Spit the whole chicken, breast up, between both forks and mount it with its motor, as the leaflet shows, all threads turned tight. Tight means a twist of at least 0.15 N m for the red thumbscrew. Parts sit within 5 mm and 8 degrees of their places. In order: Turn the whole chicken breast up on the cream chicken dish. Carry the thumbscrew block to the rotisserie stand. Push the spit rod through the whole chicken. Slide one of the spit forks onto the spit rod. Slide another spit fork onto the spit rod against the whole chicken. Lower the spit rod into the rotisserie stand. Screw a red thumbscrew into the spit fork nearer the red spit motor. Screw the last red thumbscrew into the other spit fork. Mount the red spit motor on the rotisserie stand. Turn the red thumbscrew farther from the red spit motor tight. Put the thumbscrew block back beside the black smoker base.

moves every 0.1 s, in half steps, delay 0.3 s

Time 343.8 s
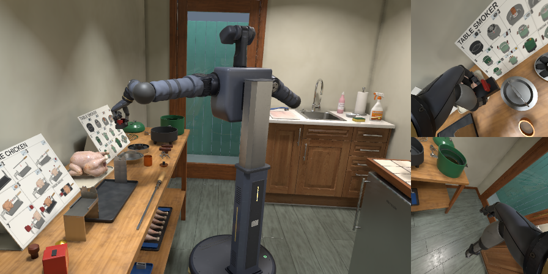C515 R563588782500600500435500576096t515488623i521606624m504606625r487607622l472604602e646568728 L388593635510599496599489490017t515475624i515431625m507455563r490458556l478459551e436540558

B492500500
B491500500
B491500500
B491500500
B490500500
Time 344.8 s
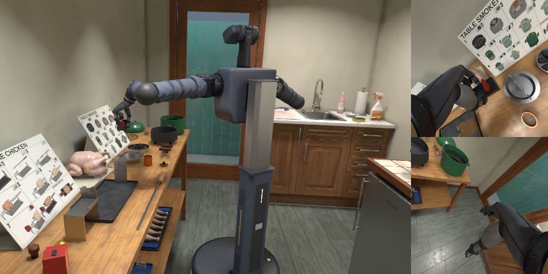C515 R567588774500600500435500576096t515488623i521606624m504606625r487607622l472604602e650568721 L393593628510599496599489490017t515475624i515431625m507455563r490458556l478459551e441540551

B494500499
B495500499
hold
B499500500
hold
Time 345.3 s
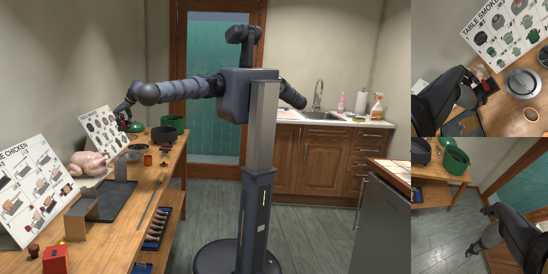C515 R570588770500600500435500576096t515488623i521606624m504606625r487607622l472604602e652568717 L395593624510599496599489490017t515475624i515431625m507455563r490458556l478459551e443540547

B498500501
Lt505461483r500499499 B496500500
B495500500
B494500500
B493500500
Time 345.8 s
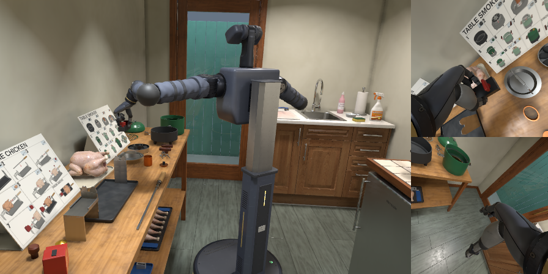C515 R570588770500600500435500576096t515488623i521606624m504606625r487607622l472604602e653568716 L396593624511599496599489490017t515475624i515431625m507455563r490458556l478459551e443540546

B492500500
B491500500
B490500500
B490500500
B490500500
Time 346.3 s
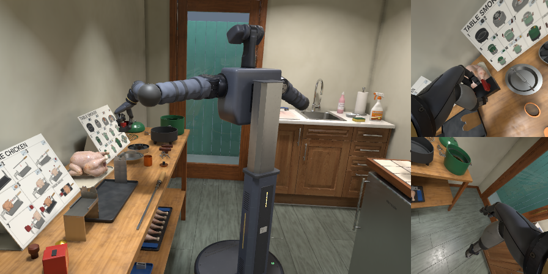C515 R572588767500600500435500576096t515488623i521606624m504606625r487607622l472604602e655568713 L397593620510599496599489490017t516475624i515431625m507455563r490457556l478458551e445540543

B490500500
B490500500
B491500500
B492500500
B494500500
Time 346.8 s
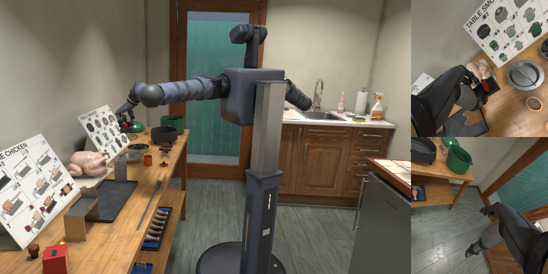C515 R575588762500600500435500576096t515488623i521606624m504606625r487607622l472604602e657568708 L400593616510599496599489490017t516475624i515431625m507455563r490457556l478458551e448540539

B495500500
B496500500
hold
hold
B499500500
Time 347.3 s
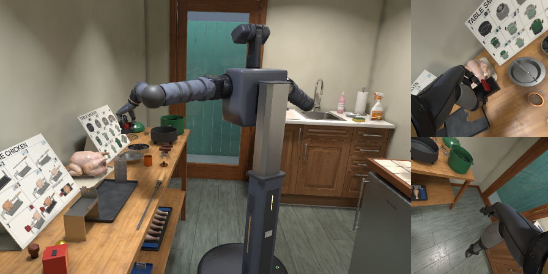C515 R577588758500600500435500576096t515488623i521606624m504606625r487607622l472604602e659568705 L402593612510599496599489490017t516475624i515431625m507455563r490457556l478458551e450540535

B497500500
B495500500
B494500500
B493500500
B492500500
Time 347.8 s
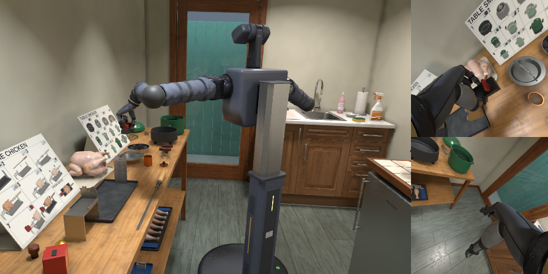C515 R577588758500600500435500576096t515488623i521606624m504606625r487607622l472604602e660568704 L403593612511599496599489490017t516475624i515431625m507455563r490457556l478458551e451540534

B491500500
B491500500
B490500500
B490500500
B490500500
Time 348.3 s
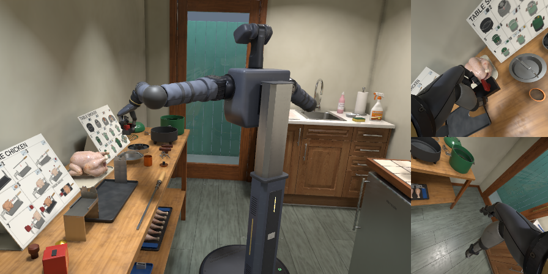C515 R580588754500600500435500576096t515488623i521606624m504606625r487607622l472604602e662568700 L405593608510599496599489490017t516475624i515431625m507455563r490457556l478458551e453540531

B491500500
B491500500
B492500500
B493500500
B494500500
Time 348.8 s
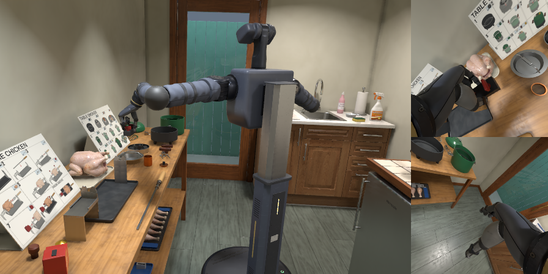C515 R582588749500600500435500576096t515488623i521606624m504606625r487607622l472604602e665568696 L408593603510599496599489490017t516475624i515431625m507455563r490457556l478458551e456540526

B495500500
hold
hold
B499500500
B498500500
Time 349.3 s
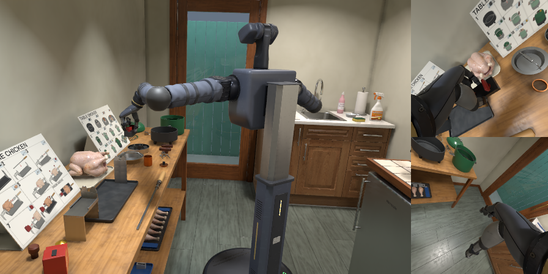C515 R584588746500600500435500576096t515488623i521606624m504606625r487607622l472604602e667568692 L410593600510599496599489490017t516475624i515431625m507455563r490457556l478458551e457540523

B496500500
B495500500
B493500500
B492500500
B491500499
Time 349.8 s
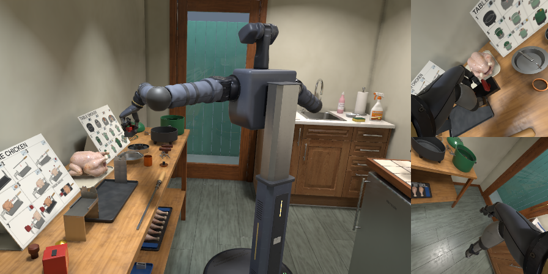C515 R585588746500600500435500576096t515488623i521606624m504606625r487607622l472604602e667568691 L410593599511599496599489490017t516475624i515431625m507455563r490457556l478458551e458540522

B491500499
B490500500
B490500500
B490500500
B490500500
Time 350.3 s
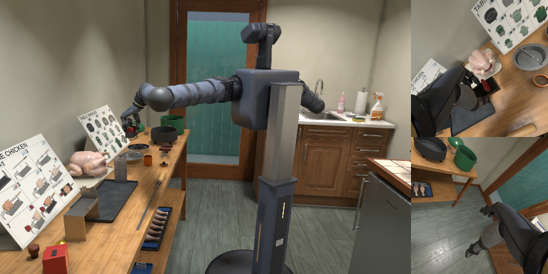C515 R587588742500600500435500576096t515488623i521606624m504606625r487607622l472604602e670568688 L412593596510599496599489490017t516475624i515431625m507455563r490457556l478458551e460540518

B491500500
B492500500
B493500500
B494500500
B495500500
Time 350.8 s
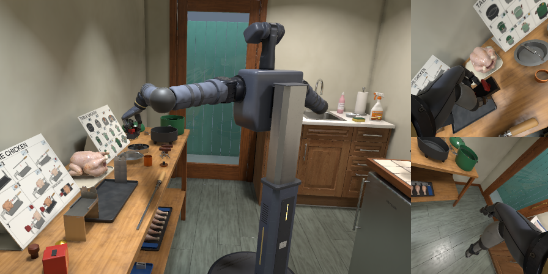C515 R590588737500600500435500576096t515488623i521606624m504606625r487607622l472604602e672568683 L415593591510599496599489490017t516475624i515431625m507455563r490457556l478458551e463540514

B496500500
hold
hold
B499500500
B497500500
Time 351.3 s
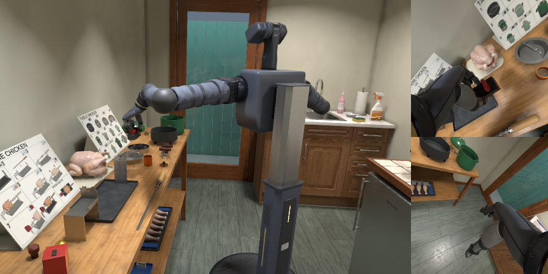C515 R592588734500600500435500576096t515488623i521606624m504606625r487607622l472604602e674568680 L417593588510599496599489490017t516475624i515431625m507455563r490457556l478458551e464540511

B495500500
B494500500
B493500500
B491500500
B490500500
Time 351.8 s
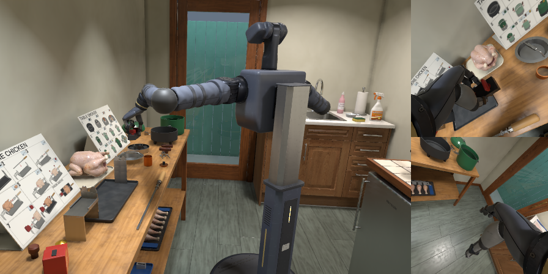C515 R592588733500600500435500576096t515488623i521606624m504606625r487607622l472604602e675568679 L417593587511599496599489490017t516475624i515431625m507455563r490457556l478458551e465540510

B490500500
B491500500
B490500500
B490500500
B491500500
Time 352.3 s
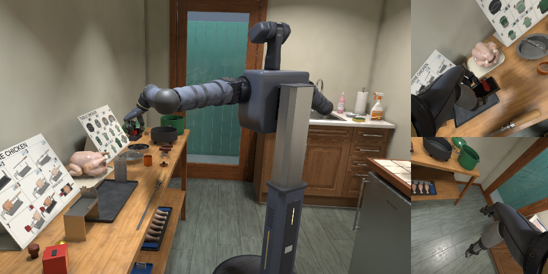C515 R595588729500600500435500576096t515488623i521606624m504606625r487607622l472604602e677568675 L420593583510599496599489490017t516475624i515431625m507455563r490457556l478458551e468540506

B492500500
B492500500
B493500500
B495500500
B496500500
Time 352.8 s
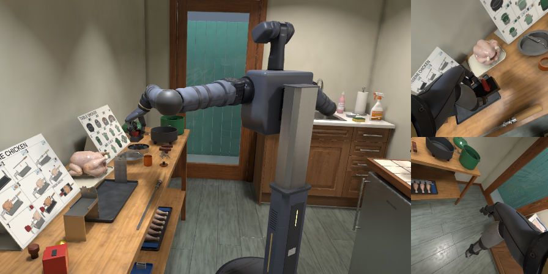C515 R597588725500600500435500576096t515488623i521606624m504606625r487607622l472604602e680568671 L423593579510599496599489490017t516475624i515431625m507455563r490457556l478458551e470540502

hold
B499500500
B497500500
B495500500
B494500500
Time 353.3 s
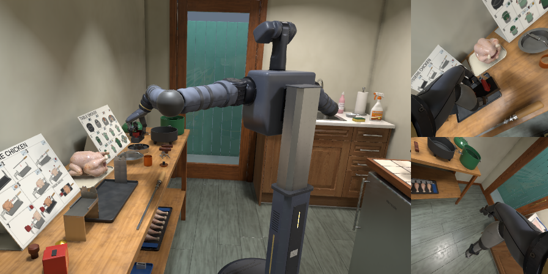C515 R599588722500600500435500576096t515488623i521606624m504606625r487607622l472604602e681568668 L424593576510599496599489490017t516475624i515431625m507455563r490457556l478458551e472540499

B495500500
B497500501
B499500507
B500500519
L500498500 B500500533
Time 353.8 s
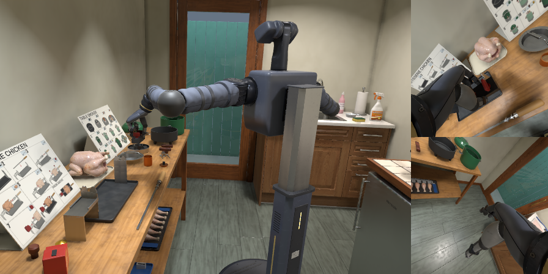C515 R600588720500600500435500576096t515488623i521606624m504606625r487607622l472604602e682568666 L425593574510599496599489490017t516475624i515431625m507455563r490457556l478458551e473540497

R498498498 B500500545
L501496494 B500500555
B500500563
R500500500 L502496498 B500500569
B500500573
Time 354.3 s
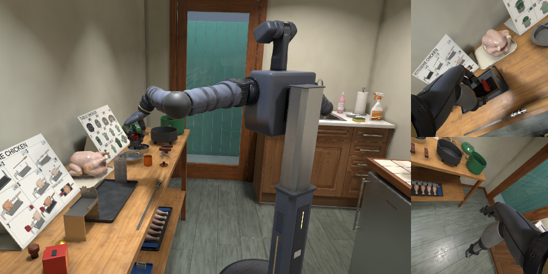C515 R586588721500600500428500570096t515488623i521606624m504606625r487607622l472604602e673568674 L426593560511599497599489499017t516475624i515431625m507455563r490457556l478458551e480540487

B500500575
R502500498 B500500575
B500500572
B500500567
B500500560
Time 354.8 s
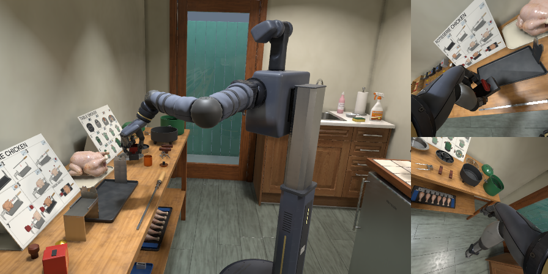C515 R546588715500600500413500549096t515488623i521606624m504606625r487607622l472604602e642568693 L434593517511599500596489525017t516475624i515431625m507455563r490457556l478458551e506541461

R502500504 B500500551
B500500540
Lt503461483 B500500528
R504500504 L498494504 B500500515
hold
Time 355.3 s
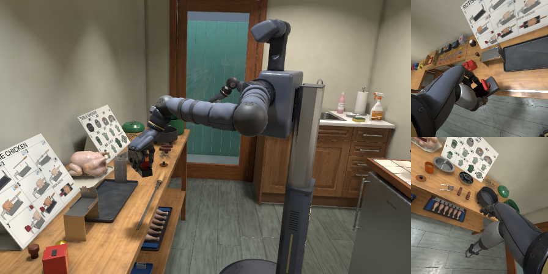C515 R512588700500600500403500526096t515488623i521606624m504606625r487607622l472604602e611568703 L452593481511599503587489548017t516475624i515431625m507455563r490457556l478458551e535541445

L498496504
hold
hold
L502496500
hold
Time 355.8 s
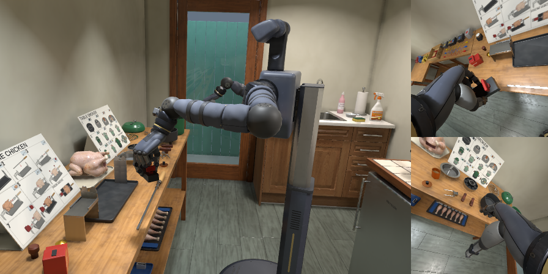C515 R506588696500600500402500521096t515488623i521606624m504606625r487607622l472604602e604568704 L456593474511599503584489553017t515475624i515431625m507455563r490457556l478458551e541540442

hold
hold
L485516488
L467538473500500502500
L454552463502500502500
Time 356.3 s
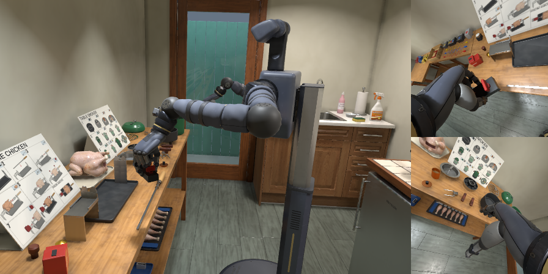C515 R506588696500600500402500521096t515488623i521606624m504606625r487607622l472604602e604568704 L456593474511599503584489553017t515475624i515431625m507455563r490457556l478458551e541540442

L447558457502500502500
L445562455
L447564457500500504500
L452566461
L456570462500500504500
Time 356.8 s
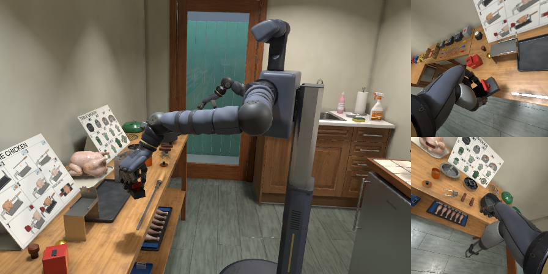C515 R506588696500600500402500521096t515488623i521606624m504606625r487607622l472604602e604568704 L445606466510599505584489552017t515475624i515431625m507455563r490457556l478458551e535539443

L463576470
L474582479502500502500
L485578489
L493568495
L500554500
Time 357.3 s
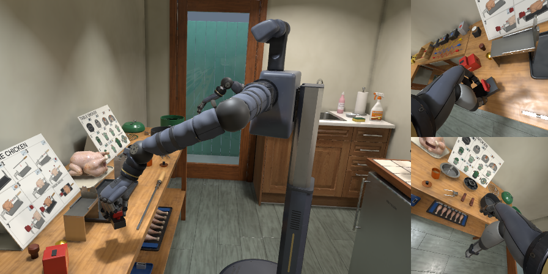C515 R506588696500600500402500521096t515488623i521606624m504606625r487607622l472604602e604568704 L433627456508599506585490552017t515475624i515431625m507455563r490457556l478458551e521538447

L502542502t505462483
L502526502
L502516500
L502508498
L500504500
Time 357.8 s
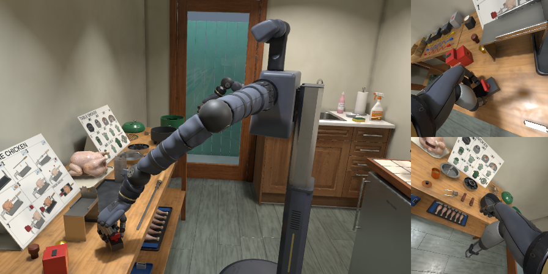C515 R506588696500600500402500521096t515488623i521606624m504606625r487607622l472604602e604568704 L431644455508599507585490552017t515475624i515431625m507455563r490457556l478458551e509541453

L500500502
L502498502
hold
L502496500
hold
